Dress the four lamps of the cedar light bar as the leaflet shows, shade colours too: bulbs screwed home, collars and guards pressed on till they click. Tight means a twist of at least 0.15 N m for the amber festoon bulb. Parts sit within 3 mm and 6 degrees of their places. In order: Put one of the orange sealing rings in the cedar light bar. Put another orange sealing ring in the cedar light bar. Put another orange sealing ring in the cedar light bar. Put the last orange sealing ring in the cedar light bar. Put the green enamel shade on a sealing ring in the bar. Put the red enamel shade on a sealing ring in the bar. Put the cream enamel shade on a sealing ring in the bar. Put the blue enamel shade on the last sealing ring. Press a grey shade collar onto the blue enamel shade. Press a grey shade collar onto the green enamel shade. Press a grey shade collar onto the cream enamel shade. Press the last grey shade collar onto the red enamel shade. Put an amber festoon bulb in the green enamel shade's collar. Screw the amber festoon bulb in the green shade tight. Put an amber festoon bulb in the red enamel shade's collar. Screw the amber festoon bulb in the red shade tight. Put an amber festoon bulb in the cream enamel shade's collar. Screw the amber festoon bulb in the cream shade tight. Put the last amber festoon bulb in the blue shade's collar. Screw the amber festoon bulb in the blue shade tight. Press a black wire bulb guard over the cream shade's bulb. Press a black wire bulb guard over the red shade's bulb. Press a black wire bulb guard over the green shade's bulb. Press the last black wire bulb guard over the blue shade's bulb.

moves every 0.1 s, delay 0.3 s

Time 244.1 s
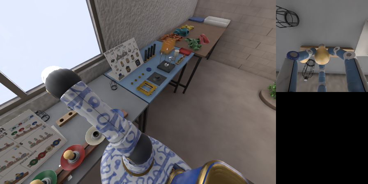C549 R397660358499600501418500443037t500474646i523513646m477513646e450553312

R536488461500443498500e536473485
R536488461500443498500e537476485
R535488462500444499500e537479483
R536488462499444499500e536482480
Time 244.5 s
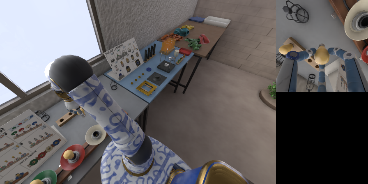C549 R412654341499600501487501401037t500474646i523513646m477513646e465540305

R535489462499447498500
R532492466500460498500m512492494
R527496471500474499500
R518503480499486499500
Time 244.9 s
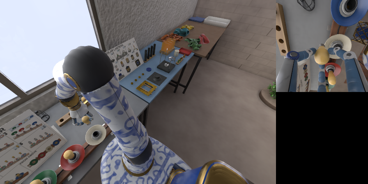C549 R428649325499600500563501422037t500474646i523513646m477513646e481532296

R511508488499494499500
R505508495
R502504498
hold
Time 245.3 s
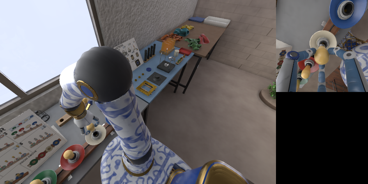C549 R436650316500600500581500441037t500474646i523513646m477513645e488529291

hold
R500500500
hold
hold
R500505500
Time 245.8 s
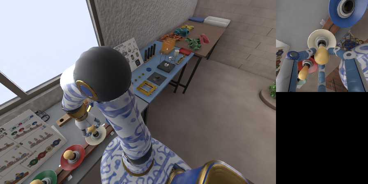C549 R437651315500600500581500441037t500474646i523513646m477513645e488530291

R500510499
R500511500
R500509500
R500509500
R499509500
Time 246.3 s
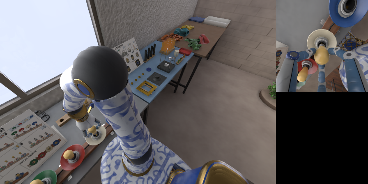C549 R437655315500600500581500441037t500474646i523513646m477513645e485530293

R499507501
R500505501i488491494m512492495
R500502500500500501500
hold
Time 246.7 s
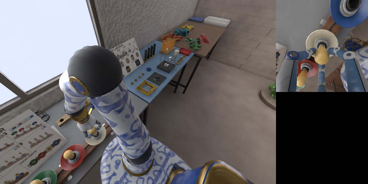C549 R437658315500600500581500441037t500474646i523513646m477513645e482531295

hold
R500502501500523500500
R500502501499545500500
R500501501499554500500
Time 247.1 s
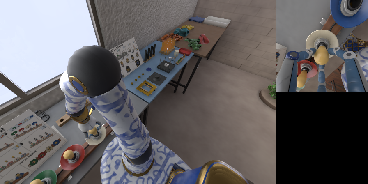C549 R437659315500600500581500441037t500474646i523513645m477512645e482531295

R500501501499555500500
R500502501500555500500
R500502501500556500500
R500501501499556501500
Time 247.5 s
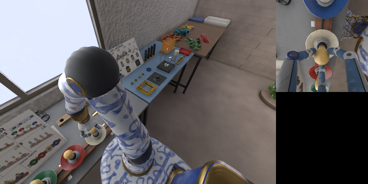C549 R437659315500600500522500402036t500474646i523513645m477513645e481531294

R500501501499555501500
R500501500499555500500
R500502500499555500500
R501502501499556500500
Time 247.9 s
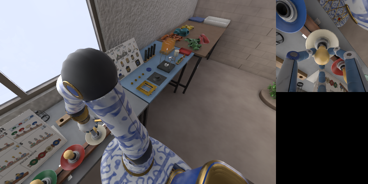C549 R436659316499600500444499417037t500474646i523513645m477513645e480531293

R501501501499556500500
R500501500500555500500i487493495m511491496
R501501500500555501500
R501501500499556501500
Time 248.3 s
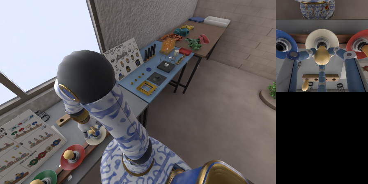C549 R437659316500600500401500484036t500474646i523512645m478513645e479531291

R500501500499556500500
R500502500499555500500e494501493
R501502500499555501500
R501501500499555501500
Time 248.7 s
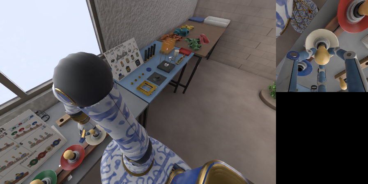C549 R436659315500600500421500561036t500474646i523513645m477513646e478532289

R500501500499555500500
R500501500499556500500
R500501500500556500500
R500501500500555500500
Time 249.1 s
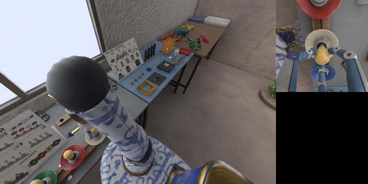C549 R436659315500600500489500599036t500474646i523513645m477513646e477532287

R500501500500555501500
R500501500500555501500
R500501500499556501500e492503489
R500501500499556500500
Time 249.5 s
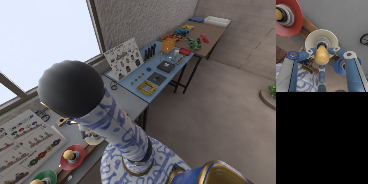C549 R437659315500600500565500576036t500474646i523513645m477513646e475532284

R500501500500555500500
R500502500500555500500
R500501500500555501500
R501501500499555501500
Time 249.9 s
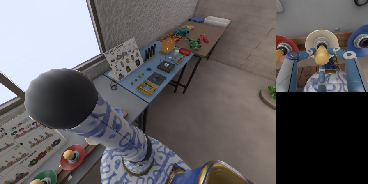C549 R437660315500600500600500505036t500474646i523513645m477512646e472533279

R501502500499552500500e483510476
R500501500500533500500
R500501500501513500500t500512496i490493496m512492495
R500501501500503500500
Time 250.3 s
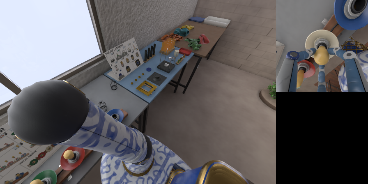C549 R437660315500600499574500433036t500473646i522513645m476512646e468536272

hold
Rt500509497i492494497m509494497
R500500500t500503499i497498499m503498499e497502496
R500499500t500499500i501500500m499500500e496503493
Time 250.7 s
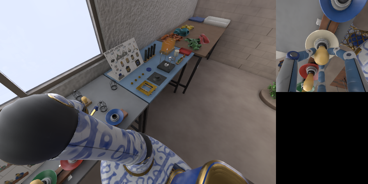C549 R437660316500600500566500425036t500474646i522513645m477512646e467537270

R500500500t500499500i501500500m499500500e495503494
R500502500500496500500t500498500i501501500m499501500e496503497
R500501500500477500500t500498500i502501500m498501500e502498506
R500500500500457500500t500497500i503502500m497502500
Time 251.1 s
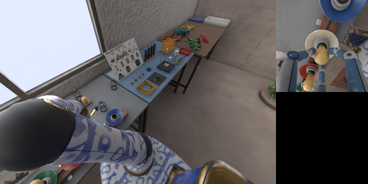C549 R437660315500600500566500425040t500472646i524514645m475513646e465538268

R501500501500447500500i502501500m498501500
R500500501501445500500t500498500i502501500m498502500
R499499500501444500500i502501501
R500499500500444499500t500499500m499502500
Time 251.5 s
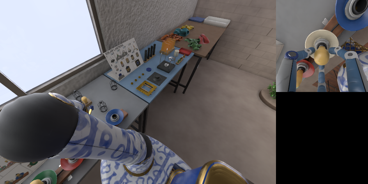C549 R437660315500600500595500469045t500469646i526515646m473514646e468536273

R500500500500445500500t500499500
R500500500500445500500
R501500500501445500500
R500499500501445500500
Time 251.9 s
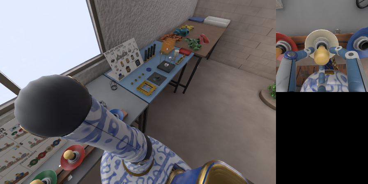C549 R437660315500600500587500549048t500468646i528516646m472516647e472534279

R500500500500445500500
R500500500500445499500
R500500501501445499500i501501500
R500499500500445500500
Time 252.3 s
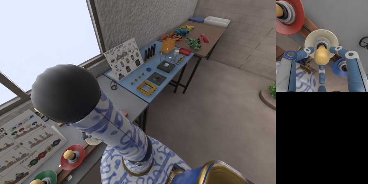C549 R437660315500600500523500597049t500467646i528516646m472516647e474533284

R500500500500445500500
R500500500500445500500
R500500500501445499500
R500500500501445500500
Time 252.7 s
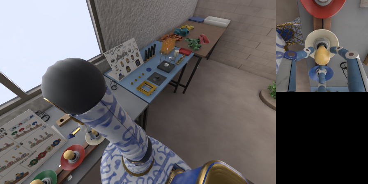C549 R437660316500600500444500583050t500467646i529517647m472516647e476532287

R500500500500445500500
R500499500500445499500
R500500500501445499500
R500500500501445500500
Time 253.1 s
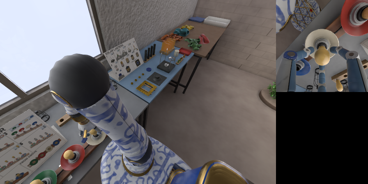C549 R437660315499600500401500516050t500467646i529517647m472516647e478532290

R500500500500445500500
R500500500500445500500
R500500500501444500500
R500500500501444500500
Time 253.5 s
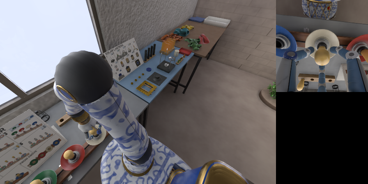C549 R437660315500600500421499438050t500467646i529517647m472516647e479532292

R500500500501445499500e501501501
R500500500501445499500
R500499500501445500500
R501499501500445500500
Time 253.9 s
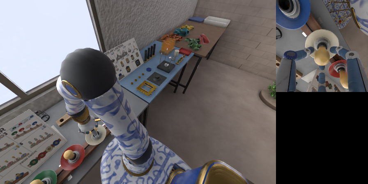C549 R437660315500600500492500400050t500467646i529517647m472516647e480532294

R500500501500445500500
R500500500501448500500
R500500500501467500500
hold
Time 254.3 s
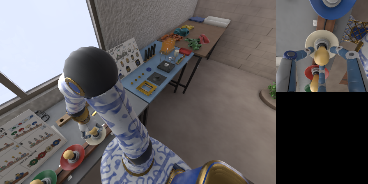C549 R437660316500600499568500427050t500467646i529517647m472516647e481532296

R500500500
hold
Rt500502500i498498500m502499500
Rt500508500i493496500m504498500
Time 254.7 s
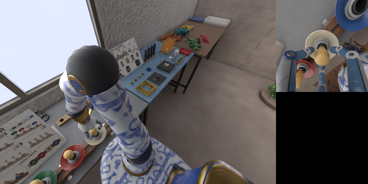C549 R437660316500600500586500449050t500467646i529517647m472516647e481532296

Rt500509500i491495500
Rt500504500i496498500m504498500
Rt500499500i496498500m504498500
Rt500499500i500500499m504498500
Rt500505499i495497498m503498499
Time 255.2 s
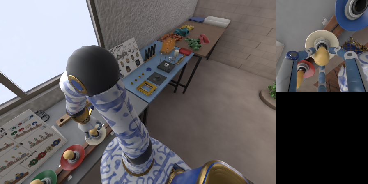C549 R437660316500600500586500449039t500474647i523513647m475515647e481532296

Rt500510497i490494496m509495496
Rt500514495i484491493m515492493
Ri484491493m515491493
R500499500500503500500
R500499500500523500500
R500499500499544500500
R500499500499554500500
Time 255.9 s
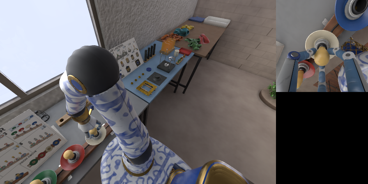C549 R437660316500600500586500449035t500475646i521513646m477513646e481532296

R500499500499556500500
R500499500500556501500
R500499500500556501500
R500499500499556500500
